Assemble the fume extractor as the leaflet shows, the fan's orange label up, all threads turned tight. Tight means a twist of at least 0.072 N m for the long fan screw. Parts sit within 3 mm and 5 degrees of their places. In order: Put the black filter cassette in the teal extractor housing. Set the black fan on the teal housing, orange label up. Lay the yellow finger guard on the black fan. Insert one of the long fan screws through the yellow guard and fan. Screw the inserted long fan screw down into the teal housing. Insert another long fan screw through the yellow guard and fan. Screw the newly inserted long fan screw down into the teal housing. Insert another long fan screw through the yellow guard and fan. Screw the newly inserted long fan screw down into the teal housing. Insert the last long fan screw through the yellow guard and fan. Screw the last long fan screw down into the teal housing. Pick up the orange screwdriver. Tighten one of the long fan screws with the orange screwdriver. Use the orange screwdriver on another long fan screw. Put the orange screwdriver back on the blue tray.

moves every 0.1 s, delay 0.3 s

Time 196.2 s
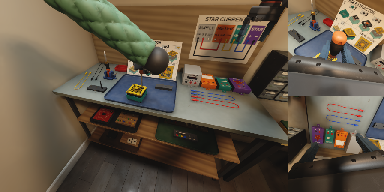C538 R628529394500600500400500490110e666482273 L496553388472539588595499531033e407457317

L504503511500481500500e538515518
L502502505500490500500
L501499500501497500500
hold
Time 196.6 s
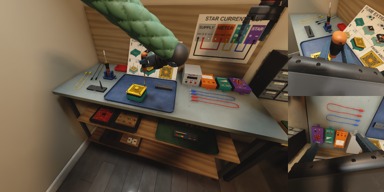C538 R627529394500600500400500490110e665482273 L498554396441539571577499564033e427462324

hold
L499501501
L500503502
L500504504
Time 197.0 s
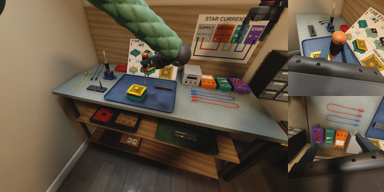C538 R627529394500600500400500490110e666482273 L499554396437538568573499569033e433463326

L500504504
L499504501
L499504499500502500500
L500503498500508500500
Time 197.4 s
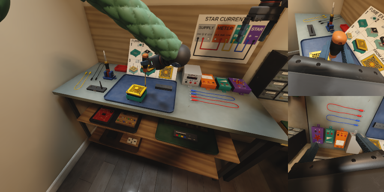C538 R627529394500600500400500490110e666482273 L499556398437538568573499569033e433464327

L500503499500513500500
L499502500499516500500
L499502501498517500500
L500502501499517500500
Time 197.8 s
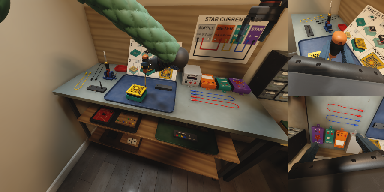C538 R627529394500600500400500490110e665482273 L500557399442537573578499563033e433465328

L500502500499517500500e481500497
L500502500499517500500
L500502499499518500500
L500502499499518500500
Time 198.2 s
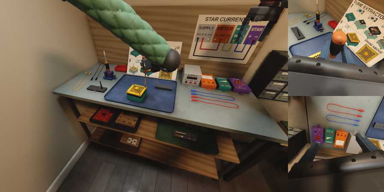C538 R627529394500600500400500490110e666482273 L500557399461537584590499543033e423463326

L500502499499517500500
L500502499499517501500
L501502499499516501500
L500502499499510501500
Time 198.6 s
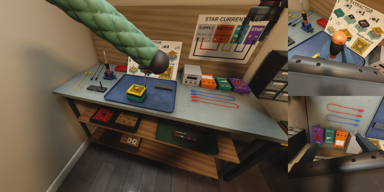C538 R627529394500600500400500490110e666482273 L501557400483537591598498519033e412462323

L499500499
L500490499
L498479501e499491491
L488474513496496500500
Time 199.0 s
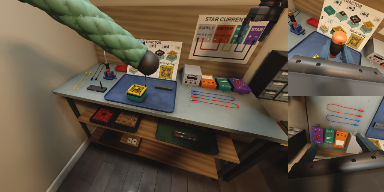C538 R628529394500600500400500490110e666482273 L501557400499537593600498502033e403464321

L478479525491491499500
L474492531483488498500
L474504532474488496500
L476513530469489494500
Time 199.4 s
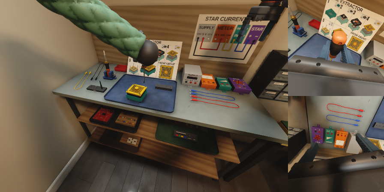C538 R628529394500600500400500490110e666482273 L498550403495542591600499506033e400460317

L478516527469490492500
L478521525470490491500
L478525525470490491500
L477531526470490490500e499553538
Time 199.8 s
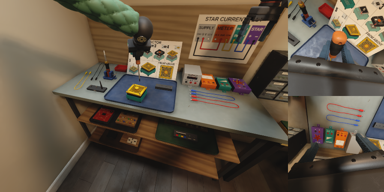C538 R628529394500600500400500490110e666482273 L488553417485573566597499523033e396463318

L479533526471490488500e503556538
L479536526471490487500e505562538
L479538525472490486500e509566538
L481540523475490487500e512566534
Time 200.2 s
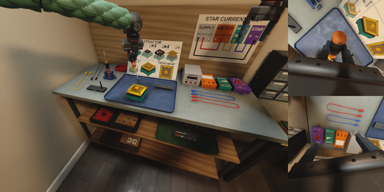C538 R628529394500600500400500490110e666482273 L479565429490596525593500537033e392481330

L483537520479492488500e516561530
L488529514484494490500e517550523
L492519509489496493500
L495508504495498497500
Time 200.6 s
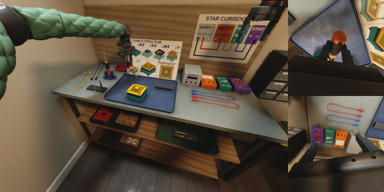C538 R628529393500600500400500490110e666482272 L472582440508599485586500551033e393506343

hold
L499498499
hold
hold
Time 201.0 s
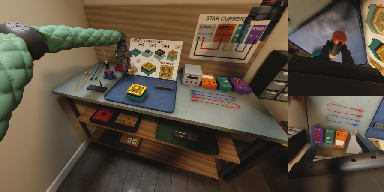C538 R628529393500600500400500490110e667482271 L469589443518594472584500555033e396519349

L499499499
hold
hold
L499498499
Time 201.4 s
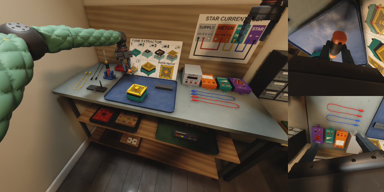C538 R628529393500600500400500490110e666482272 L469589444517595473584500555033e396519349

hold
L499499499499500500500
hold
L500506498
L500520498500500499500
L500532498e508523508
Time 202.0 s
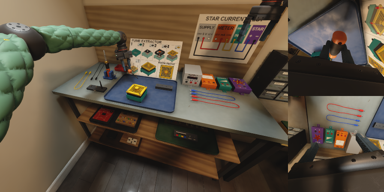C538 R628529393500600500400500490110e667482272 L469589444517594472584501555033e396519349

L500538498500501499500e510525509
L500535498500501499500e510526509
L499527498e509524508
L499515499e510517507
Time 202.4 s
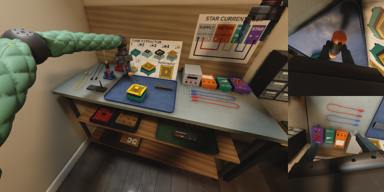C538 R628529393500600500400500490110e666482272 L469598444518594472584500555033e396524350

L500505499500500500500
hold
hold
L499500498
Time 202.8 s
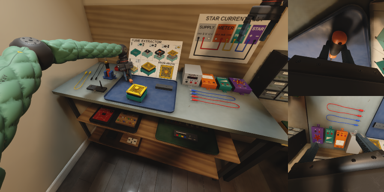C538 R628529393500600500400500490110e667482272 L469610443518594471584500554033e396530351

L499500498500500500520
hold
hold
hold
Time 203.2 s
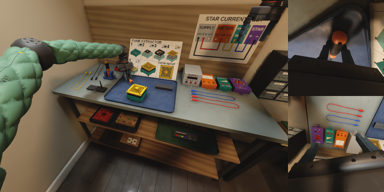C538 R628529393500600500400500490110e667482272 L469610444518594471584500554033e396530352

L499491499
L499478499
L500464496500500500508e507489500
L500454490e503481497
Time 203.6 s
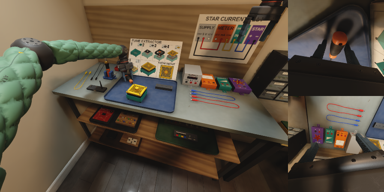C538 R628529393500600500400500490110e667482272 L469611443518594471584500554053e396530352

L501449484500500500521e498479494
L502449479e496478493
L502456480500500499507e496481493
L501466484e500487497
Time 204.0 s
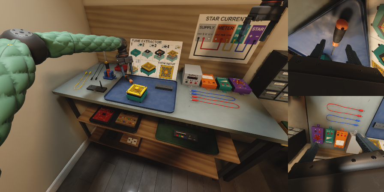C538 R628529393500600500400500490110e667482272 L469595441518594471584500554071e394523349

L501480490
L500491495
L499497498
hold
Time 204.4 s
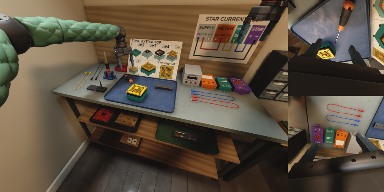C538 R628529393500600500400500490110e667482272 L471579434519594472584500554081e389512345

hold
hold
hold
hold
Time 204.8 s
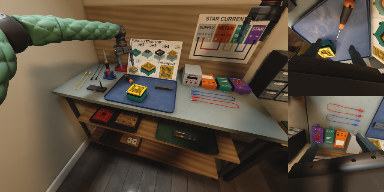C538 R628529393500600500400500490110e667482272 L471578433519594471584500554081e389511344

hold
L499498498
L499498498
hold
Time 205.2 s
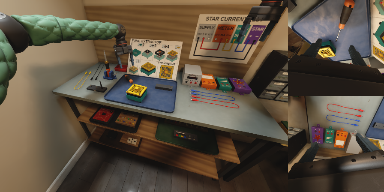C538 R628529393500600500400500490110e667482272 L471578433519594471584500554081e389511344

hold
hold
hold
hold
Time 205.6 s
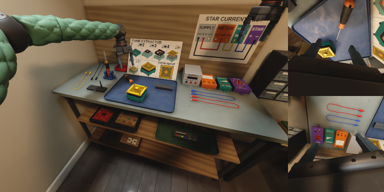C538 R628529393500600500400500490110e667482272 L471578433519594471584500554081e389511344

done
